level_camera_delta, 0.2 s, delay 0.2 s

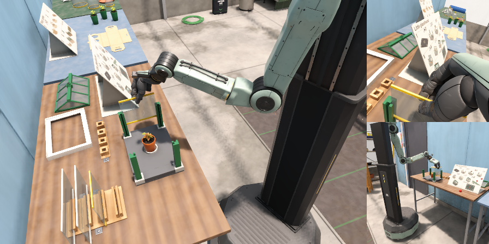R -231 649 876, -38 92 -10, -35 -5 94, 0, tips 20 48 149, 30 66 149, 9 65 150, -13 52 67. Base. Camera 857, -4 67 74, 100 6 0

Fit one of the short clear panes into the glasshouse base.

R501546500500500500501t502520492i498491496m499490495r500500500 B500500500
